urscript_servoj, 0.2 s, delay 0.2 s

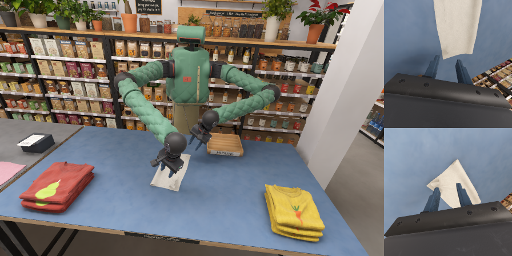R joints 95 26 -111 60 -76 95 -102, 957 -256 118, -29 -17 -94, -67 -67 32, 40. L joints 86 24 -94 93 105 -70 24, 762 -94 116, -21 -34 -92, -60 -69 40, 40. Torso joints 655. Base. Camera 1597 -281 711, -85 18 -49, 18 98 5
servoj([1.6584, 0.4532, -1.9287, 1.0523, -1.3348, 1.6650, -1.7844]) # right
rq_move(163) # right
servoj([1.5021, 0.4183, -1.6408, 1.6149, 1.8360, -1.2297, 0.4252]) # left
rq_move(163) # left
set_torso([0.655])
set_base([0.000, 0.000, 0.0000])

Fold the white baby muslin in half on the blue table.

servoj([1.6515, 0.5502, -1.8890, 1.0967, -1.2326, 1.5996, -1.6364]) # right
servoj([1.5143, 0.3714, -1.6394, 1.5285, 1.8186, -1.2883, 0.2573]) # left
set_base([0.000, 0.000, 0.0001])
